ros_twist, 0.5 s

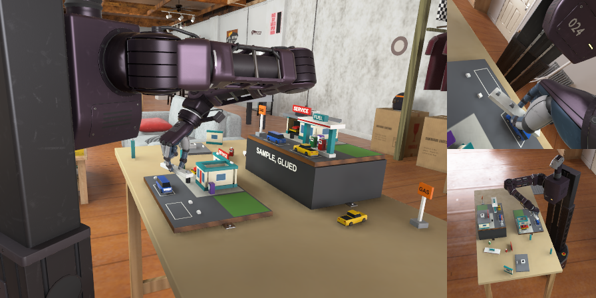R 261 -41 935, 1 0 -100, -97 26 -1, 9, tips 13 24 104, 13 54 105, 6 38 53, -8 35 47, -18 35 42. Base. Camera -347 -561 1187, 82 51 -25, 53 -85 3

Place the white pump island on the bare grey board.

twist: {linear: {x: -0.001, y: 0.001, z: 0.000}, angular: {x: 0.00, y: 0.00, z: 0.00}}
gripper: {position: 0.000}
thumb: {thumb_x: 0.000, thumb_y: 0.000, thumb_z: 0.000}
index: {index_x: 0.000, index_y: 0.000, index_z: 0.000}
middle: {middle_x: 0.000, middle_y: 0.000, middle_z: 0.000}
ring: {ring_x: 0.000, ring_y: 0.000, ring_z: 0.000}
little: {little_x: 0.000, little_y: 0.000, little_z: 0.000}
cmd_vel: {linear: {x: -0.029, y: -0.025}, angular: {z: -0.519}}
